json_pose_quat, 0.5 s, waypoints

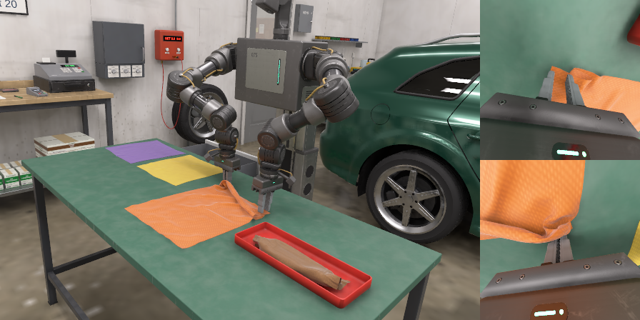R 331 17 815, -7 0 -100, -1 -100 0, 3. L 391 276 821, 4 -5 -100, 100 -1 4, 23. Base. Camera 1307 1061 1389, -67 -67 -31, -72 69 5
{"right": {"position": [0.331, 0.017, 0.815], "rotation": [0.001, -0.999, 0.005, 0.035], "gripper": 0.003}, "left": {"position": [0.391, 0.276, 0.821], "rotation": [0.033, 0.710, 0.703, -0.003], "gripper": 0.023}, "base": [0.000, 0.000, 0.000]}

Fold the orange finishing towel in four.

{"right": {"position": [0.331, 0.016, 0.812], "rotation": [0.001, -0.999, 0.005, 0.036], "gripper": 0.006}, "left": {"position": [0.380, 0.274, 0.816], "rotation": [0.038, 0.710, 0.703, 0.000], "gripper": 0.028}}
